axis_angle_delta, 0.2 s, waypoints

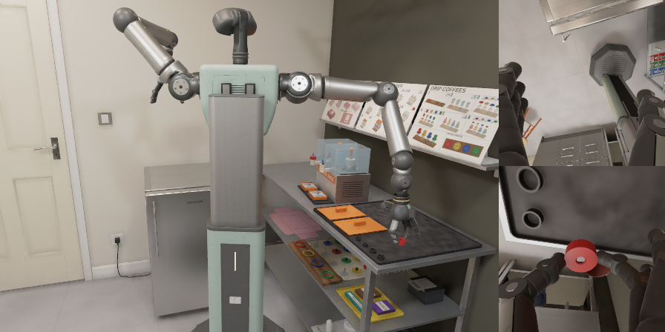R -123 -651 85, -11 -7 -99, 56 -83 0, 32, tips 0 -27 145, 23 79 145, 0 23 146, -23 79 145. L 391 398 565, 0 0 -100, 0 -100 0, 126, tips 0 76 145, 23 -74 147, 0 -74 147, -23 -74 147. Base. Camera -1393 -112 728, 96 5 -27, 5 -100 1

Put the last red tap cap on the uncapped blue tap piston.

right position: -0.2 -0.1 -0.1; rotation: 0.32 -0.95 -0.06 0.2; gripper: 1.7; thumb: 0.0 1.1 -0.3; index: 0.0 0.0 0.0; middle: 0.0 -1.6 -0.5; ring: 0.0 0.0 0.0
left position: -0.4 -0.1 0.1; rotation: 0.32 -0.95 0.04 0.1
base: 1.3 0.8 1.3
